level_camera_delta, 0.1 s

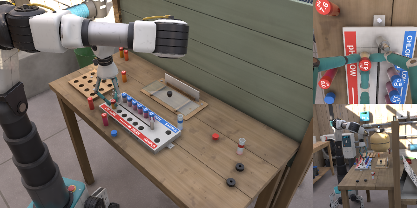R -213 760 935, 2 100 1, 97 -2 22, 18, tips 0 -16 199, 13 8 199, -13 8 199. Base. Camera 814, -2 64 77, 100 4 0

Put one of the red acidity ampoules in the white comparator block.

R500496500500500500502t500498500i500500500m499501500 B500500500
